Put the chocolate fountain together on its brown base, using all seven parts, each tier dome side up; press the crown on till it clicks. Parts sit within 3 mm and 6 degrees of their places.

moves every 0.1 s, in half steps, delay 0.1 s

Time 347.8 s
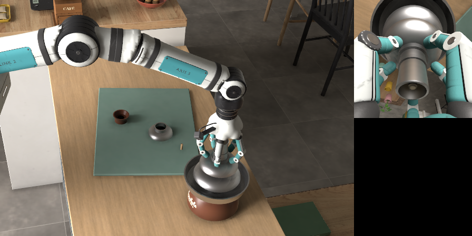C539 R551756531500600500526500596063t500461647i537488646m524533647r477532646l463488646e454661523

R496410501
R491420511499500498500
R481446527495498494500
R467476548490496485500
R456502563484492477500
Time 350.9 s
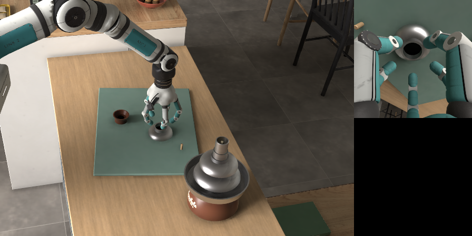C539 R508792608500600500476500597062t500461647i537488646m523531647r477532646l463488647e441666563

R501540502
R500536500
R499522498
hold
hold
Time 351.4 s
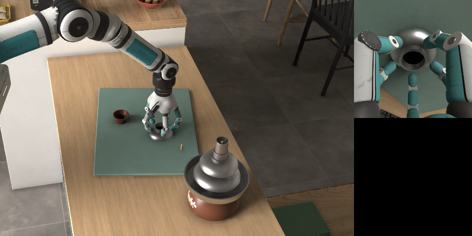C539 R508800609500600500476500597062t500461647i537488646m523531647r477532646l463488647e442673564

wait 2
Rt500502500i499501500m499499500l503501500
Rt500506500i495502500m497496500r503497501l506502500
Rt500509500i492503500m495493500r505494501l509503500
Rt500511500i490503500m494491500r506491500l506502500
Rt500506500i495501500m497496500r503495500l506502500
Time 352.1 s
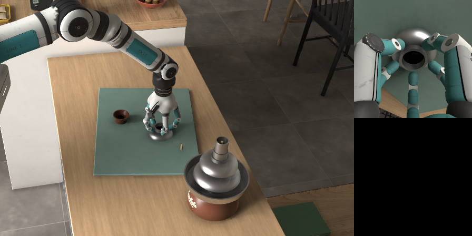C539 R508800609500600500476500597048t500469647i531490647m519526647r481527647l470490647e442673564

Rt500504500i495501500m497496500r503495500l505502500
Rt500505498i495501498m496495498r503496498l506502498
Rt500512495i486505494m491486493r509488494l514505493
R497496497t500514493i482506491m488483490r511485491l518506490
R497480497t500511495i487504494m491487493r508489494l513504494
R502462493i486504494l513504494
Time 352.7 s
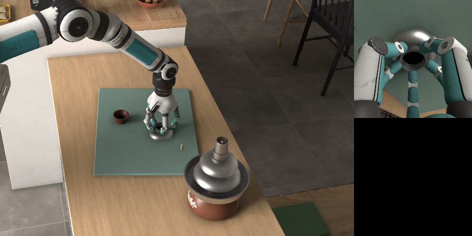C539 R508799608500600500476500597041t500472646i528491646m517524647r483523646l474492646e442671564

R510440478t500511495i485505493m490486492r509488493l514504493
R521426459499504498500t500512495i484505493m490485492r509487493l515505493
R529422444500508500500
R534424435500510500500
R537426429500514500500
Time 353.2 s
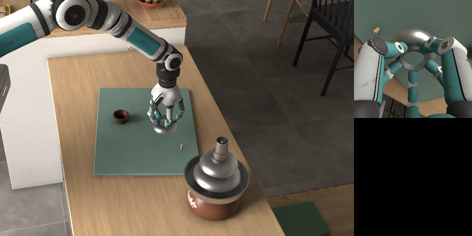C539 R513783599500600500480500598041t500472647i527491646m517524646r483523646l474491646e442658556

R537428429500516500500
R537430429498516501500
R539428431498516501500
R539428431500516500500
R539430428500516500500
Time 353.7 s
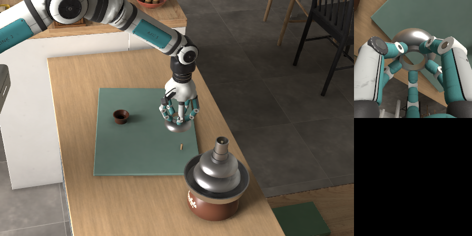C539 R524764580500600500495500600041t500472647i527491646m517524646r483523646l474491646e442648545

R539430428500516500500
R537428429500514500500
R537428429500514500500
R537430429500516500500
R539432428498516501500
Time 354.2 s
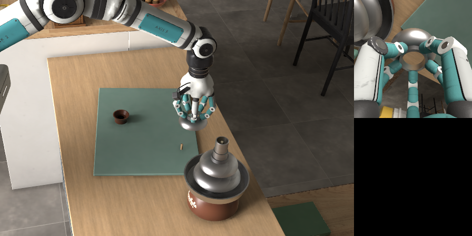C539 R535745561500600501509499600041t500472647i527491646m517524646r483523646l474491646e443643535

R541434427498516501500
R542440423499516498500
R541446421499514498500
R541460424500510500500
R537480429500508500500
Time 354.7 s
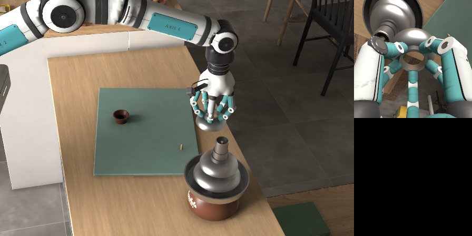C539 R546729541500600500523500597041t500472647i527491646m517524646r483523646l474491646e447647526

R528514446500506500500
R517538465
R509546482
R500538494t500512494m490484491r509488493l515504493
R496520498
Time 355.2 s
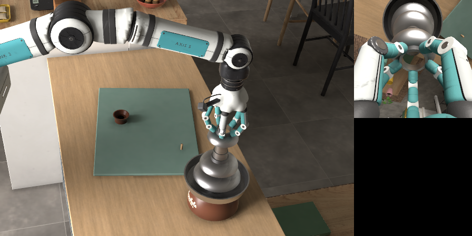C539 R552736531500600500526500597041t500472647i527491646m517524646r483523646l474491646e451656522

R496506498
Rt500513494i484506492m490484491r510488493
Rt500514494i482507491m489483490r511486493l517505492
Rt500515493i481507490m488482489r511486492l518505491
R497506497
R497518497501500502500m489482490
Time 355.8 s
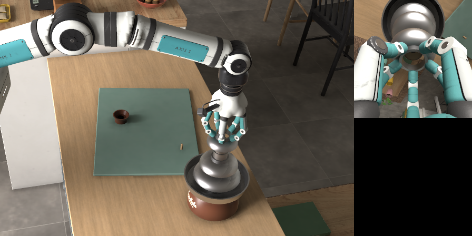C539 R552738531500600500526500597041t500472646i527491646m517523646r483523646l474491646e452656522

R497534497
R497542497
R497542497
R497534497
R497518497
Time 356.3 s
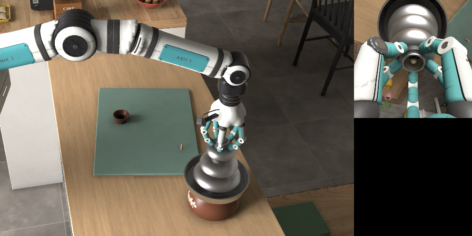C539 R552748531499600500526500597041t500472646i527491646m517523646r483523646l474491646e453661522

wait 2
Rt500511495i486505493m491486493r508489494l513504494
Rt500504498i495502498m497495498r503496498l505501498
Rt500499500i501500500m500501500r500501500l499500500
hold
Rt500499500m501500500r500501500
Ri501500500m501500500r499500500l499500500
R497500500t500497500i502499500m502502500r498502500l497499500
Rt500492500i507498500m504506500r496506500l492497500
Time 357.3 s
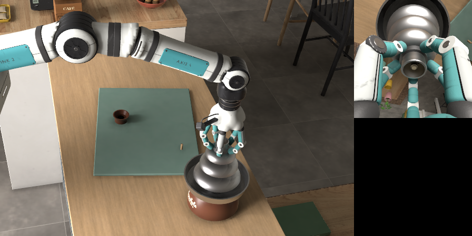C539 R552750531499600500526500597046t500470647i530491646m519525647r482525646l472491647e454661522

Rt500489500i510497500m506508500r494508500l490497500
Rt500489500i511496500m506509500r494509500l489497500
Ri507497500m504506500
hold
hold
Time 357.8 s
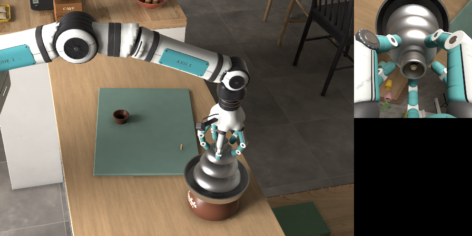C539 R552750531499600500526500597070t500457647i541487646m525534647r475534646l460487647e454661522

hold
R497494497
R497478497
R496458498
R490440503
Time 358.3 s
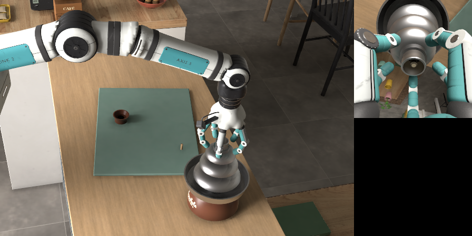C539 R552746531499600500526500597071t500456647i541486646m526535647r475535646l459487647e453659522

R483434511497500497500
R469452531494498492500
R450476550493494488500
R441498560489492483500
R436514564485488476500
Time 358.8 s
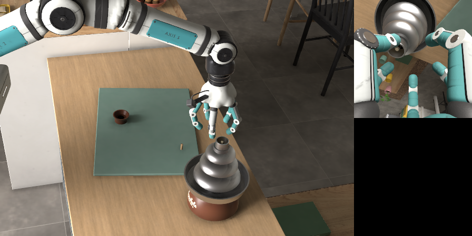C539 R543736541508599494523504597071t500456647i541486646m526535647r475535646l459487647e442640528

R433528566483486473500
R428534570481482469500
R428540570481480469500
R432540568483482470500
R438538563485484473500
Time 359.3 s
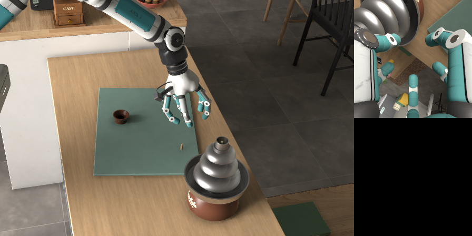C539 R526746560537591481510516598071t500456647i541486646m526535647r475535646l459487647e428627540

R436538564488482473500
R430542569489480475500
R428546573493480485500
R428546573497480497500
R431544571502478509500
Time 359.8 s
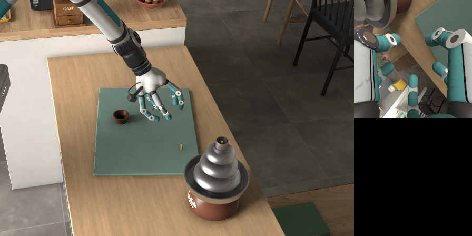C539 R509758580554582483495524597071t500456647i541486646m526535647r475535646l459487647e422628553

R431542571505478519500
R434540568506480529500
R437538568505480535500
R440538569507480536500
R440540566504480536500
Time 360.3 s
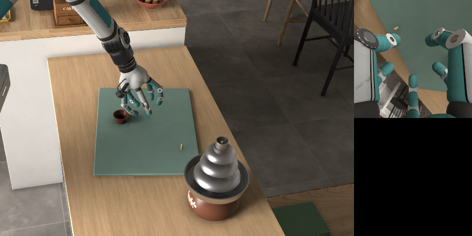C539 R491770600534594495472515595071t500456647i541486646m526535647r475535646l459487647e421632560

R439540567502482537500
R434542571504484539500
R435546572504486536500
R440552566502488527500
R453556550501492517500
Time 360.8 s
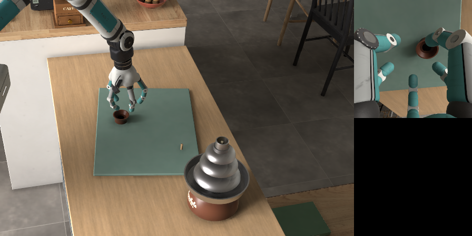C539 R474783619505600499456503590071t500456647i541486646m526535647r475535646l459487647e423644570

R473550527501498510500
R491534508501500504500
R497514500
R497502497
hold
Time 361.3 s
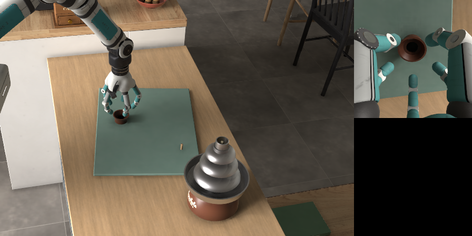C539 R471791623500600500455500589071t500456647i541486646m526535647r475535646l459487647e424651574

hold
R500510500
R503526500
R503540500
R502546499
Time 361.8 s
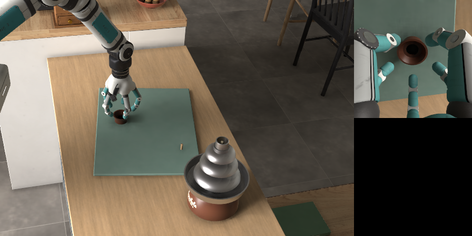C539 R471797623500600500455500589071t500456647i541486646m526535647r475535646l459487647e426656575

R500542500
R499532498
R499516498
hold
hold
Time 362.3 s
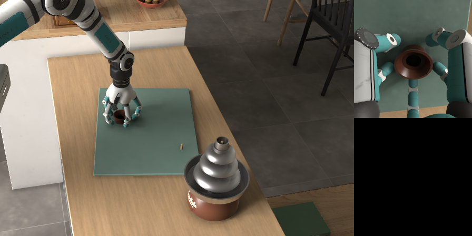C539 R471804623500600500455500589071t500456647i541486646m526535647r475535646l459487647e427662577

Rt500502500i499501500m499498500r501499500l502500500
Rt500505500i496502500m497496500r503496500l505501500
Rt500509500i492503500m495493500r505493500l508502500
Rt500510500i490503500m493491500r506491500l510503500
Rt500511500i489503500m493490500r507490500l511504500
Rt500505500i490503500m497496500r506492500l510503500
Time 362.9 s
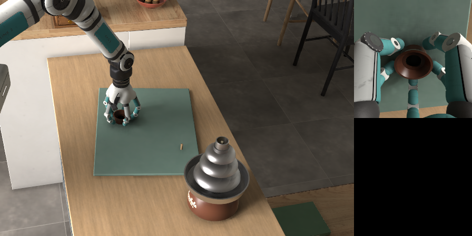C539 R471804623500600500455500589050t500468647i532489646m519527647r481527647l468490647e427662577

Rt500505500i496502500m497496500r503496500l505502500
Rt500501500m499499500r500499500l501500500
Rt500509496i490503495m492489495r507491495l510503495
Rt500515493i480506490m486481489r513482489l520507489
R499494498t500518492i477507488m485479487r515479487l523508488
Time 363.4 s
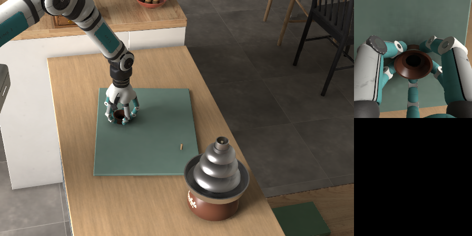C539 R471804623500600500455500589042t500471646i528491646m517524647r483523646l473491646e427662577

R499478496t500516492i479507489r514481488l521507489
R504460492
R521440472500502500500t500515493m486481488
R538428452500506500500i479506489
R554430437500510500500
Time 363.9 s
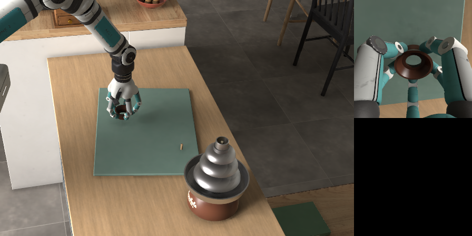C539 R476793618500600500457500590041t500472646i528492646m517523647r483522646l474491646e428652571

R562438430500512500500
R563440426500516500500
R563440426500520500500
R563442426500520500500i478505490m486480488r515483489l519508490
R563442426500520500500
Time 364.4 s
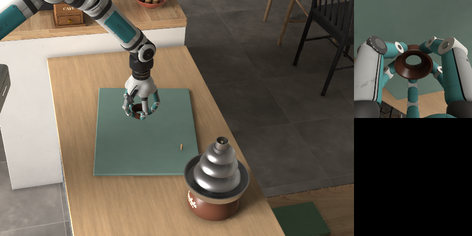C539 R493777599500600501471499596041t500472646i527492646m517523646r483522646l474491646e432642557

R563442426500520500500
R565442425498520501500
R565442425497520500500
R563442426499520498500
R563440426500520500500
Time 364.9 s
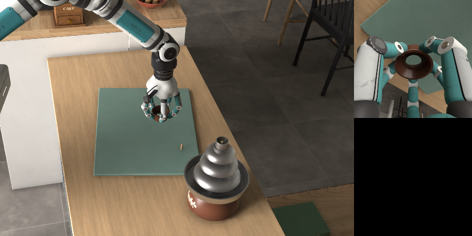C539 R509763580500600500488500599041t500472646i528491646m517523647r484523646l474491646e435638547

R563440426500520500500
R562442425500520500500i479505489m486481488l518508490
R562444425499520498500
R563442426499522498500r514484489l518508491
R563442426500522500500
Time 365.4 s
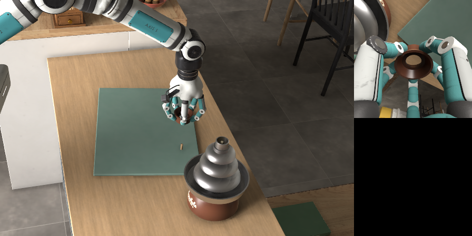C539 R528746558500600500509500600041t500472646i528491646m517523647r484523646l474491645e439637534

R563442426500520500500
R563444426500518500500i478505489
R564450423500514500500
R564460423500512500500
R554484434499508498500
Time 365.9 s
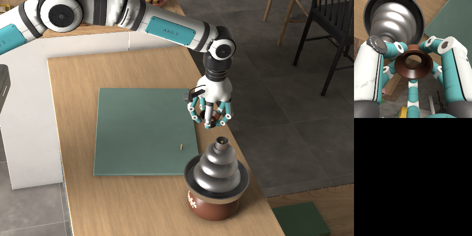C539 R545733538500600501525500597041t500472646i528491646m517523647r484523646l474491645e447646525

R541508450499504498500
R522528471
R508534488
R500522497
hold
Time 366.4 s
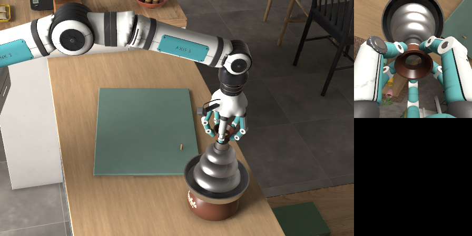C539 R552738531500600500526500596041t500472646i528491646m517523646r484523646l474491645e452656522

hold
R496498498
hold
hold
R499504498503500500500
R499508498504500502500
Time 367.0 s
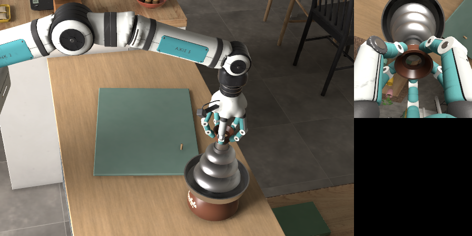C539 R552739531500600501526499596041t500472646i528491646m517523647r484523646l474491645e452656522

R497512497
R497510497
R497510497
R497510497
R497514497501500502500
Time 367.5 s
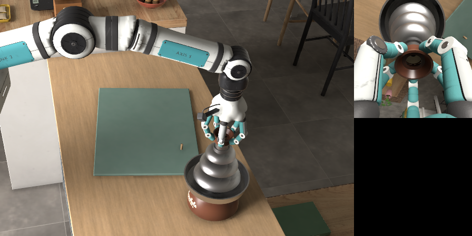C539 R552742531499600502526499596041t500472646i527491646m518523646r484523646l474491645e453658522

R497512497
R496508498
R496510498
R496512498m485481487l517508491
R496514498
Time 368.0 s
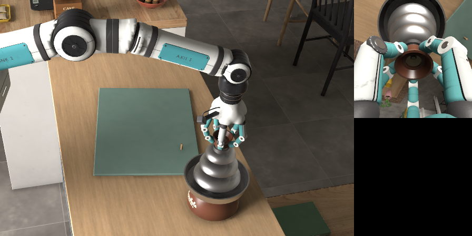C539 R552744531499600502526498596040t500472646i527491646m517523646r484523646l474491645e453660522

R497514500
R497512500i478506488m485480487r515483489l518508491
R497508500
R496502498t501516492i477507488m484480487l519509491
R496498498t501517492i476507488r515482489
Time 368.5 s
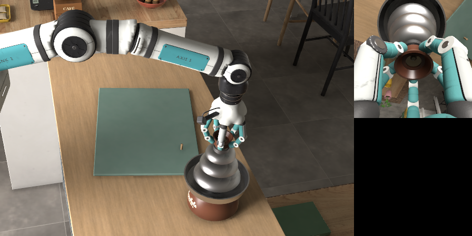C539 R552744531499600502526498596040t500472646i527491645m517523646r484523646l474491645e453660522

R496494498t501517492m484479486r515482488l520509490
R496490498t501517492
R497488500
hold
Rm484480487l519508491
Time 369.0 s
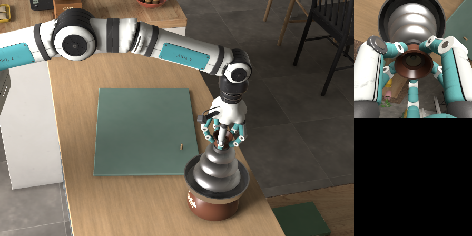C539 R552743531499600502526499596040t500472646i528491646m518523646r484523646l474492646e453659522

hold
Rt501516493i477507488r514483489l518508491
hold
R497498497
R497502497
R496504498t501515493i478506489m484481488
R496502498t501515493m485481488r514484490l517507492
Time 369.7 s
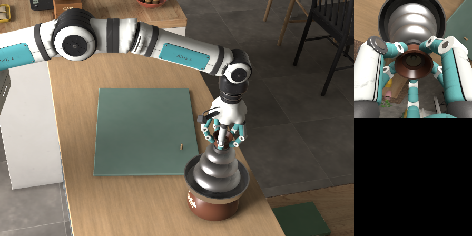C539 R552744531499600502526499596041t500472646i528491646m518523646r484523646l474492646e453659522

hold
Rt501514493m485482488
Rt501514493
Rt501514493i479506489
Rt501511495i483505493m488486492r510488493l513505494
Rt500504499i494502498m496495498r504496498l504502498
Rt500499500i501500500m500501500r500501500l499500500
hold
Rt500499500m500500499r500501500
Rt500499500i500500499m500500499l499500500
Rt500497500i502499500m501502500r498502500l497499500
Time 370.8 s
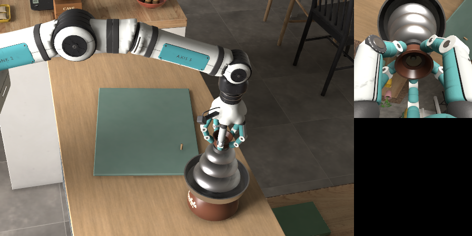C539 R552744531499600502526498596045t500470646i530491646m519525646r483525646l472491646e453660522

Rt500493500i507498500m504506500r495506500l492497500
Rt500489500i512496500m506509500r493509500l489496500
R497498497t500488500i513496500m507510500r492510500l487496500
Rt500488500i512496500m507510500r492510500l488496500
Rt500489500i511496500m506510500r492510500l488496500
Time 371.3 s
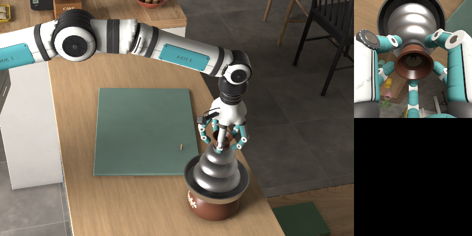C539 R552744531499600502526498596071t500456646i543486646m526535646r475535646l459487646e453660522

Rt500489500i511496500m506510500r493510500l488496500
Rt500489500i511496500m507510500r493510500l488496500
Rt500488500i511496500m507510500r493510500l488496500
Rt500491500m506508500r494508500l491497500
Rr496505500
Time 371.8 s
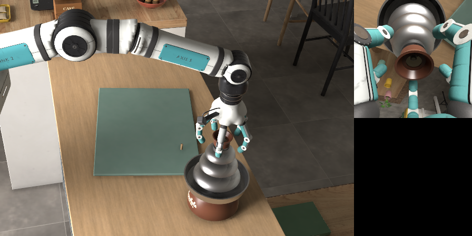C539 R552744531499600502526498596105t500439647i558481646m535549647r465549646l443481646e453660522

Rm502502500
R496496498
R496480498
R496462498500500497500
R487442500499500493500
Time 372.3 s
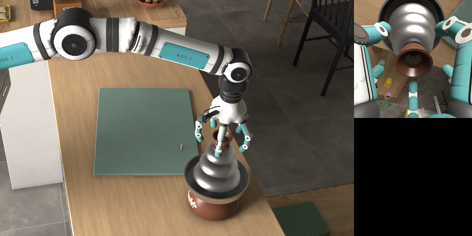C539 R552740531499600502526498596110t500437646i559480646m537551647r463551646l440480646e452657522

R474432503497500490500
R465442505495500481500
R460462508492500475500
R454474510493502472500
R449476511491502468500
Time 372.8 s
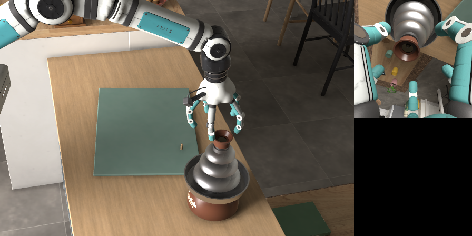C539 R544728533518598496527499596110t500437646i560480646m537551647r463551646l440480646e437632524

R442480512490500466500
R439484512489500465500
R439488512490500466500
R442490512490500469500
R447492511493500472500
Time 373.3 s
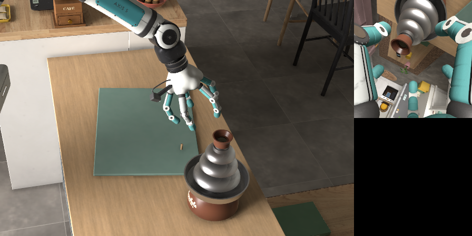C539 R529724537548587487526500596110t500437646i560480646m537551647r463551646l440480646e416614526

R452494511496500483500
R460494508498500491500
R477496504499500496500
hold
hold
